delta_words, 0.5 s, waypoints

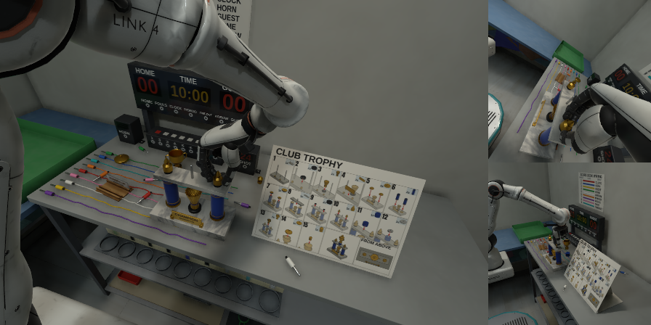R -35 432 472, 0 100 0, -88 0 48, 22, tips 21 46 177, 33 90 178, 9 88 178, -14 57 94, -30 56 84. Base. Camera 634, 5 62 78, 100 -8 0

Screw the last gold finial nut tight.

R left 1 down 1 near 1 cw 26 close 19t502513496i500492498m500491497r500500492l501501493
